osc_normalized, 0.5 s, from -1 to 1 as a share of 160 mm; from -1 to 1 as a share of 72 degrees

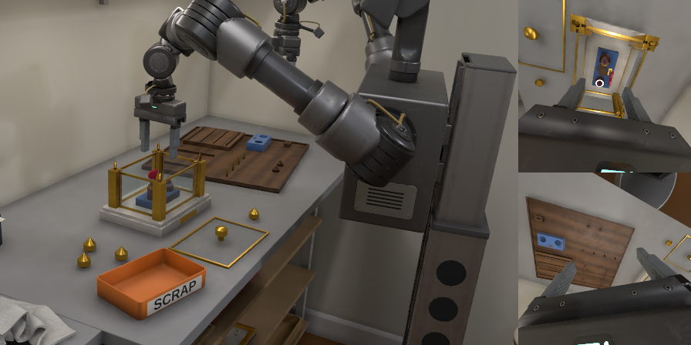R 366 -286 1083, 0 0 -100, -46 89 0, 110. L 566 85 960, 0 0 -100, 98 -20 0, 67. Base. Camera 47 1338 1423, 20 -91 -35, -97 -25 8

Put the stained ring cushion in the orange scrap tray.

[0.000, 0.000, 0.000, 0.000, 0.000, 0.000, -1.00, 0.001, -0.012, -0.462, 0.000, 0.000, 0.007, -0.22, 0.000, 0.000, 0.000]
